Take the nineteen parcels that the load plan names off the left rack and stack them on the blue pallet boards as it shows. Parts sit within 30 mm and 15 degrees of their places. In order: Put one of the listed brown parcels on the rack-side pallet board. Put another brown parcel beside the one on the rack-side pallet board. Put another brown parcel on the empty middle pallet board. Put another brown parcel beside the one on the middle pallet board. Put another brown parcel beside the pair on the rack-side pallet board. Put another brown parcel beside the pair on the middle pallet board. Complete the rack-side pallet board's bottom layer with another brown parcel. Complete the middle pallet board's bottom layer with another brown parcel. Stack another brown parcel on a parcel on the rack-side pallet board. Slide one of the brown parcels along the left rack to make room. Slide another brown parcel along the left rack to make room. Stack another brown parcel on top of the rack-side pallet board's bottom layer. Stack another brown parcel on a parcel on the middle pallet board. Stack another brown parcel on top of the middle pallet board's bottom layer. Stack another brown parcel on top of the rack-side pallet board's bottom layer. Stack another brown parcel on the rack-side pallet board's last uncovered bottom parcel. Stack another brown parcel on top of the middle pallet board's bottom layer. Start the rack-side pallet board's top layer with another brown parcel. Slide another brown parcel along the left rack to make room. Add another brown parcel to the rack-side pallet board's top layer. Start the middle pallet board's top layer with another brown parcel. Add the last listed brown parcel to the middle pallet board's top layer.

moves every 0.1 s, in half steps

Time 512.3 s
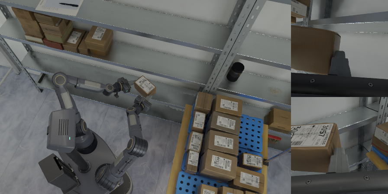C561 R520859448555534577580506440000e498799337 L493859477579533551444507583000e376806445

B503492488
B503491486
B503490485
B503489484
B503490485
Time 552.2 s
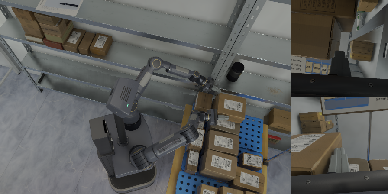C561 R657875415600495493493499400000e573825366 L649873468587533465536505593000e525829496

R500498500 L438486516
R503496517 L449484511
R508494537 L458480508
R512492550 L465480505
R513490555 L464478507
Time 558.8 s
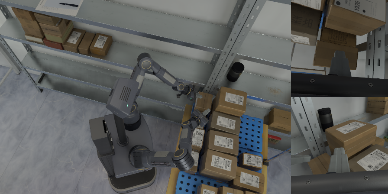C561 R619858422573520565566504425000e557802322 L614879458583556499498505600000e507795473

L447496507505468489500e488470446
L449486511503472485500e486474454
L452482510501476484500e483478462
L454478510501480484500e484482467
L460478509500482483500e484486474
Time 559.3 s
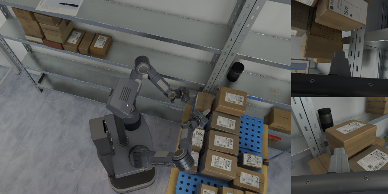C561 R619858422573520565566504425000e557801322 L601876461587545521475504597000e502789462

L467478506499486484500e486490478
L473484504498490489500e489492485
L482486502500494493500e492494490
hold
L496498499
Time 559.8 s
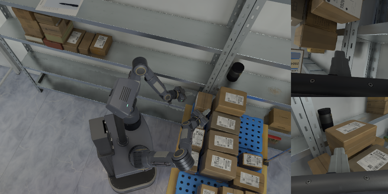C561 R619858422573520565566504425000e557801322 L595872462589537527468508594000e499787459

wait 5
L497500501
hold
hold
L497498501
hold
hold
B498502502
B493506506
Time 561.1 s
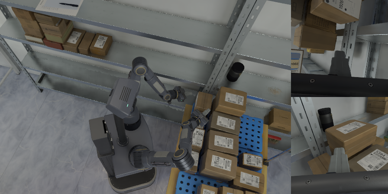C561 R619858422573520566566505425000e557801322 L594873463589537528468507594000e499787459

L497498501 B488511512
B482516517
B477520522
B471525527
B467529532
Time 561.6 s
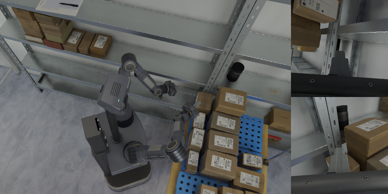C561 R602858439568520571572505430000e549801333 L575873478586537534461507592000e482787466

B462533536
B458536539
B455538542
B451541546
B448544549
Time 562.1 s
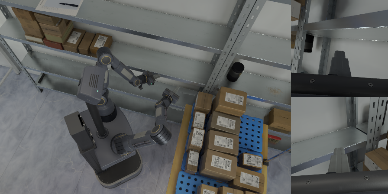C561 R569858466558520579580504440000e529801356 L537873501581537545449507586000e444787477

B445547552
B444547553
B441548554
B440549555
B440550556
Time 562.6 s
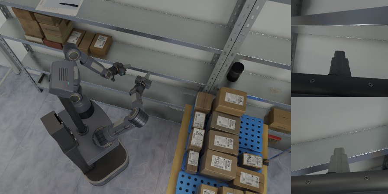C561 R511858499540520589591504458000e498801380 L472873526570537561432507573000e392787484

B440550556
B443548553
B445546551
B446544550
B447543549
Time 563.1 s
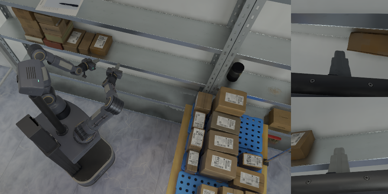C561 R453858518522520595597504476000e463802399 L410873537557537573420507559000e339787480

B452541545
B456538542
B459535539
B464531534
B468528530
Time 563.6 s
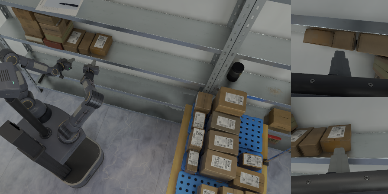C561 R409858524509520598599504490000e434802409 L364873538546537580412508547000e299787471

B473524526
B478519521
B483515516
B489509510
B495505505
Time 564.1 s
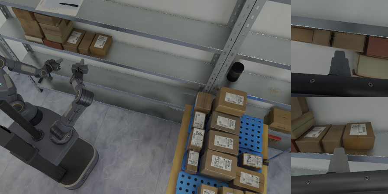C561 R390858525503520598600504496000e419802412 L344873536542537583410508542000e281787464

hold
hold
hold
hold
hold
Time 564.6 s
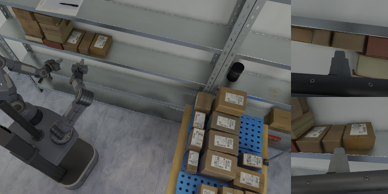C561 R389858525503520598600504496000e419801412 L344873536541537583409507542000e280787464

hold
R516498494 L517498504496494488500
R536498490500498500500 L535496512492486473500
R560500487500496500500 L560494519486478457500
R575500486500494500500 L573492524481474446500
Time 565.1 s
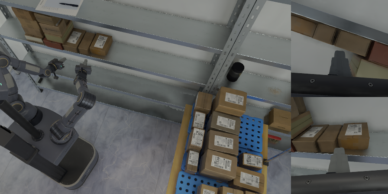C561 R398858524501520598600504498000e422802408 L352872539540534585410530530000e286788467

R583498484500494500500 L583492528480470438500
R583498484500494500500 L580492528480470438500
R582498483500494500500 L578492527480470438500
R582500483500494500500 L578492527480470438500
R582500483 L583492528480468438500
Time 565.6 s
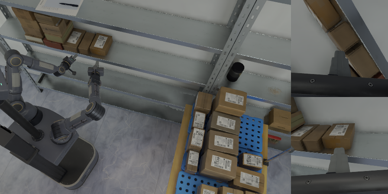C561 R420858520496521598600504503000e435811394 L374870547533530589437578497000e302795476

R581498485502496501500 L578492527480470440500
R581496485502494501500 L578492527480470438500
R582498483500494500500 L578494531480470438500
R565498486 L569496545483476450500
R548498490501498498500 L558496564487482462500
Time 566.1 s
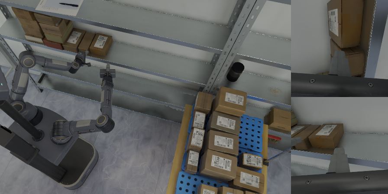C561 R440858516492521598600505507000e447830383 L394869556525531592485595472000e316805482

R522498496501498498500 L543498590495490479500
R507498497 L535500609
L525502612
L523502605
L516502579
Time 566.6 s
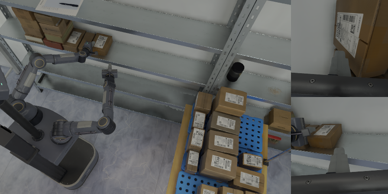C561 R442858516492521598600504507000e449834381 L403870583524531592493595470000e325821492

L509502550
L501498523
hold
hold
R496498499
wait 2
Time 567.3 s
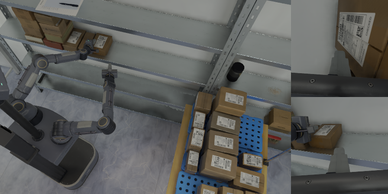C561 R442858516492521598600504507000e449834381 L404871587525531592492595470000e326826494

R496498499
R493498500 L494496501
hold
L496498499
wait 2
L496500499
